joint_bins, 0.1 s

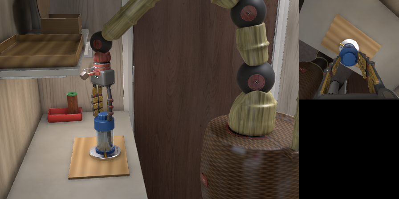R joints 27 11 33 90 0 46 124, 531 -254 187, 0 -1 -100, 50 -87 1, 61. Torso joints 285. Base. Camera 674 1076 676, -23 -92 -31, -97 24 0

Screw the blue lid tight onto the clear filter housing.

128 128 128 128 128 129 86 118 128 128 128 128
